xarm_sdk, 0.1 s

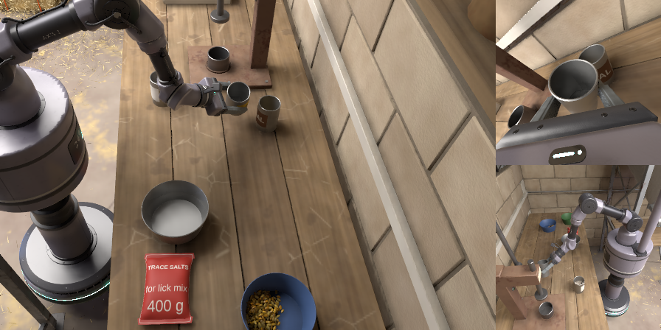R 658 126 929, 77 40 -51, 25 -91 -33, 72. Camera 470 -887 1934, 14 59 -80, 99 -13 8
arm.set_servo_cartesian([658.0, 126.4, 928.8, -146.6, -52.7, -12.3])
arm.set_gripper_position(558)

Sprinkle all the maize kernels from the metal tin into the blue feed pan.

arm.set_servo_cartesian([654.7, 161.1, 922.0, -155.9, -54.0, 2.7])
arm.set_gripper_position(485)
